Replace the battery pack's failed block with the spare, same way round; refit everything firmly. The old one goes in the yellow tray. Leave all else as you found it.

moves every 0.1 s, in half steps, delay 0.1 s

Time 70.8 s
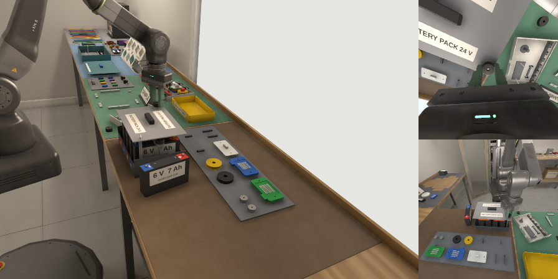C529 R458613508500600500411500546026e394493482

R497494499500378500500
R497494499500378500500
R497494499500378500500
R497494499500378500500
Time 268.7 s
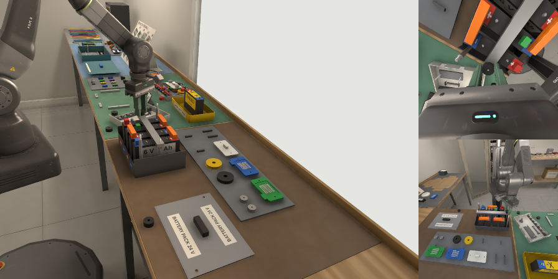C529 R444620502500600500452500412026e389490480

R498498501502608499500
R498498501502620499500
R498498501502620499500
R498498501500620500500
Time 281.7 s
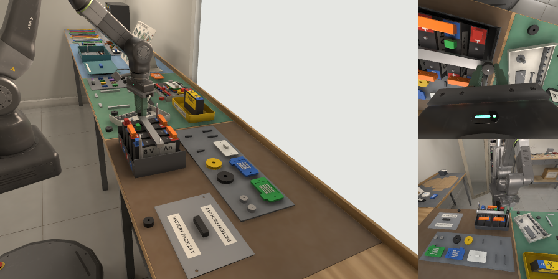C529 R444621502500600500440500580027e390490480

R498500501500620500500
R498500501500620500500
R498500501500620500500
R498500501500620500500
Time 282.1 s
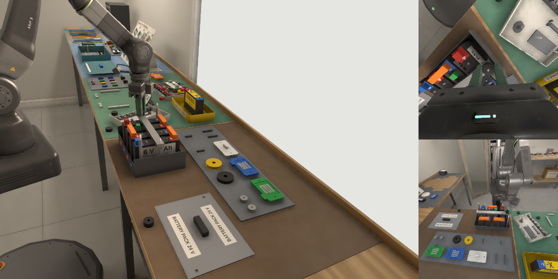C529 R444621502500600500524500597027e390490480

R498500501500622500500
R498500501500622500500
R498500501500620500500
R498500501500620500500
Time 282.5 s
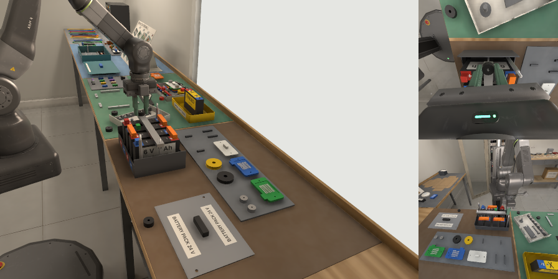C529 R444621502500600500591500542027e390490480

R498500501500620500500
R498500501500620500500
R498500501500594500500
R498500501500548500500
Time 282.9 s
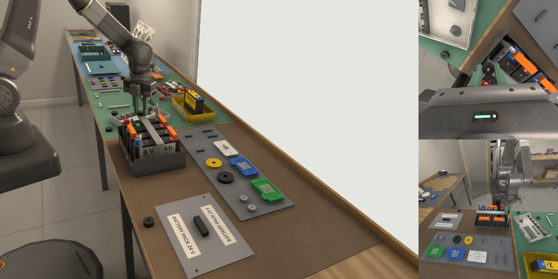C529 R444621502500600500590500457027e390490480

hold
hold
R498500501500502500513
hold
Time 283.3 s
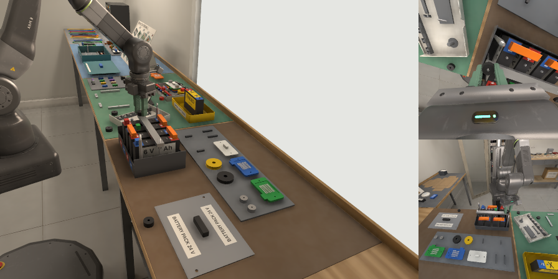C529 R444621502500600500580500440027e390490481

hold
hold
R499492498500498500500
R500464494500494500500
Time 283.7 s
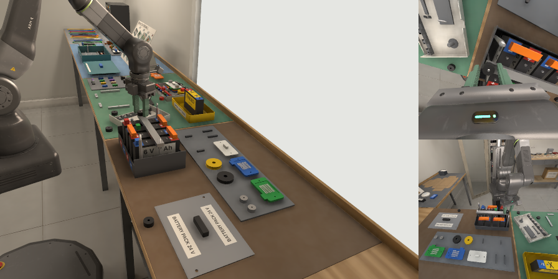C529 R444621502500600500579500439040e390490481

R502438482500488500500
R510436444500472500500
R520452404500456500500
R527472381500442500500
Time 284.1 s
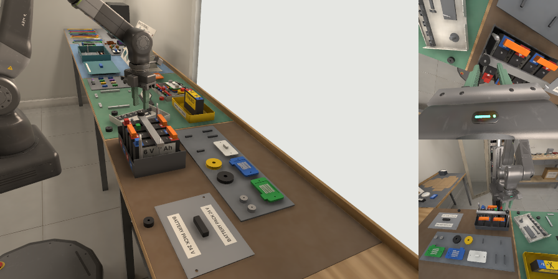C529 R445611497500600500585500448040e384487474

R529484374500434500500
R528494372500428500500
R528498372497424499500
R528500372497420499500
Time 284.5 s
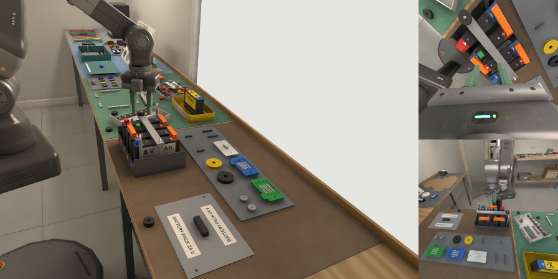C529 R452606471500600501600500492040e384485463

R526500373498418501500
R528500372498416501500
R529500374497414499500
R529502374497414499500
